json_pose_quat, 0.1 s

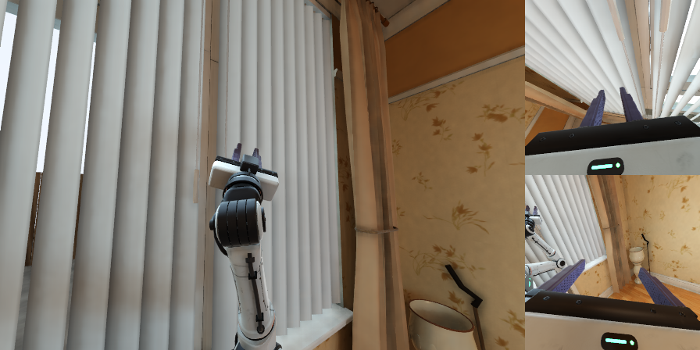R 328 -328 1140, 66 74 -15, 66 -66 -36, 128. L 341 483 1443, 41 70 59, -91 34 24, 36. Camera 118 73 1335, 55 83 9, 83 -55 0
{"right": {"position": [0.328, -0.328, 1.140], "rotation": [0.373, -0.735, -0.178, -0.537], "gripper": 0.128}, "left": {"position": [0.341, 0.483, 1.443], "rotation": [0.699, -0.163, 0.424, 0.552], "gripper": 0.036}}

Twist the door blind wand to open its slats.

{"right": {"position": [0.328, -0.329, 1.140]}, "left": {"position": [0.313, 0.506, 1.429], "rotation": [0.675, -0.205, 0.486, 0.515]}}
